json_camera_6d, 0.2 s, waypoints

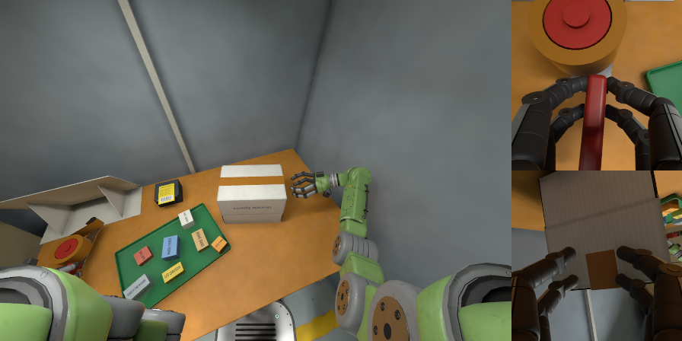R 178 70 780, -89 18 42, -23 62 -75, 44, tips 19 -30 146, 18 30 147, -18 30 147, -18 -31 147. L -681 371 626, -19 16 97, 94 -25 23, 15, tips 18 15 146, 18 -15 147, -18 -17 146, -18 14 145. Base. Head 0 48. Camera 809, 0 -67 -74
{"right": {"position": [0.178, 0.070, 0.780], "rotation": [0.395, 0.762, 0.512, -0.233, 0.623, -0.747], "gripper": 0.044, "thumb": [0.019, -0.030, 0.146], "index": [0.018, 0.030, 0.147], "middle": [-0.018, 0.030, 0.147], "ring": [-0.018, -0.031, 0.147]}, "left": {"position": [-0.681, 0.371, 0.626], "rotation": [-0.275, -0.956, 0.104, 0.942, -0.246, 0.228], "gripper": 0.015, "thumb": [0.018, 0.015, 0.146], "index": [0.018, -0.015, 0.147], "middle": [-0.018, -0.017, 0.146], "ring": [-0.018, 0.014, 0.145]}, "base": [0.000, 0.000, 0.000], "head": [-0.002, 0.837]}

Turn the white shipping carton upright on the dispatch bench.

{"right": {"position": [0.169, 0.078, 0.799], "rotation": [0.453, 0.673, 0.585, -0.101, 0.691, -0.716], "gripper": 0.045, "thumb": [0.019, -0.031, 0.146], "index": [0.018, 0.031, 0.147], "middle": [-0.018, 0.031, 0.147], "ring": [-0.018, -0.031, 0.147]}, "left": {"position": [-0.702, 0.397, 0.630], "rotation": [-0.395, -0.912, 0.108, 0.887, -0.348, 0.304], "gripper": 0.001, "thumb": [0.019, -0.016, 0.128], "index": [0.017, 0.030, 0.112], "middle": [-0.019, 0.030, 0.111], "ring": [-0.020, -0.026, 0.120]}, "base": [0.000, 0.000, -0.001], "head": [-0.019, 0.825]}
